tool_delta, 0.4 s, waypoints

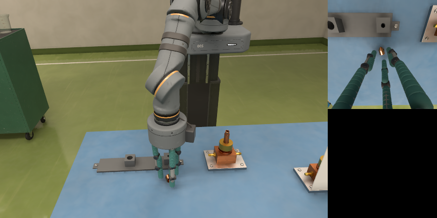R -1 525 515, 1 100 1, 72 -2 70, 38. Base. Camera 554, -2 50 86, 100 3 0

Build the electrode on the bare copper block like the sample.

R500499514501500500481
